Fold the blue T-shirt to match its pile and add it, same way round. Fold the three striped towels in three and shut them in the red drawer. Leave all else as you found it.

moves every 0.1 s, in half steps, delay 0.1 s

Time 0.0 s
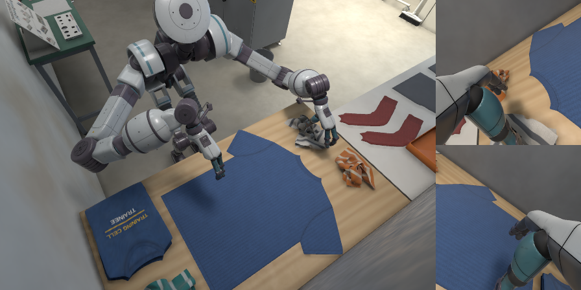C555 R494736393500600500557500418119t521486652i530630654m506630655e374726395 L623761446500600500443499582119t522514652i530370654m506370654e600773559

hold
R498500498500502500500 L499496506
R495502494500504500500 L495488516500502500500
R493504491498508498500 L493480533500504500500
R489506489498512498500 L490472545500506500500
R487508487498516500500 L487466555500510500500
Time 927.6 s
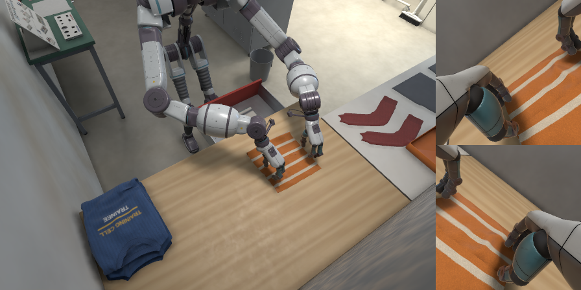C555 R565777408501600498561498421046t521525654i530591654m506591655e436717458 L612777435500600498460502592046t521475653i530409654m506409654e600735574

R495476514 L489476511
R494484521500502500500 L481484514500498500500
R496488526 L477490516
R495494529502502502500 L476496518
R493496529e492498497 L478496520502500502500
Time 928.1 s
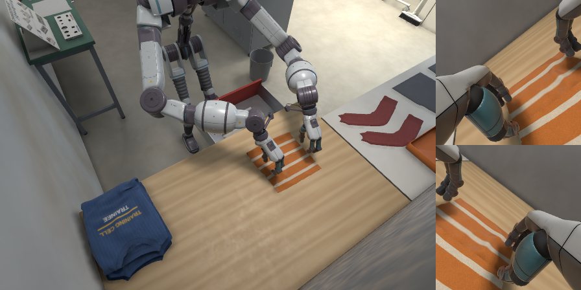C555 R563772412502600497560497420046t521525654i530591654m506591655e432716457 L609772438501600497459503591046t521475653i530409654m506409654e602736578

R491500529e488498497 L480498522502498502500e507500515
R488502527 L482502524
R486508525502500502500 L482508524502500500500
R486516523 L484516522
R488518519 L488518519
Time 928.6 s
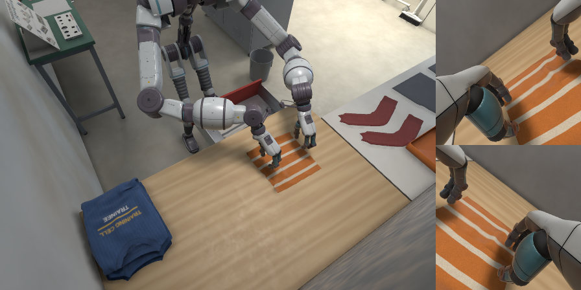C555 R561772419501600498560498420046t521525654i530591654m506591655e429717457 L604772445501600498459502591046t521475653i530409654m506409654e603737583

R489520515 L490520517502500502500
R491516513 L491518513
R493514511 L495514511
R497510506 L499510506
hold
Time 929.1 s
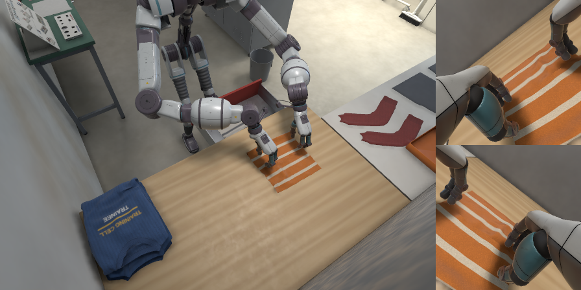C555 R558776424501600499560499420046t521525654i530591654m506591655e426720458 L601777449500600499459501591046t521475653i530409654m506409654e602739586

hold
L498500500
hold
R500502500 L500502500
R500504500 L502504500
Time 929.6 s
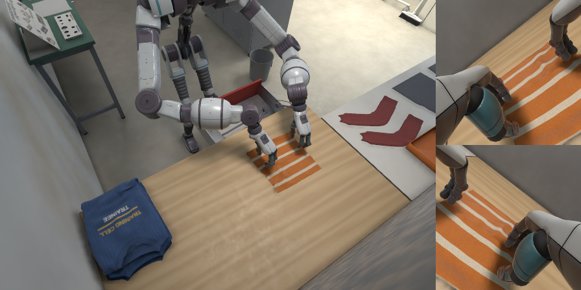C555 R558777424501600499560499420046t521525654i530591654m506591655e426720458 L601777449500600499459501591046t521475653i530409654m506409654e602740587

R500510500 L500510500
R500514500 L500514500498500498500
R498518500498500498500 L500518500
R498518500 L500518502
R498520500 L498520502498500500500
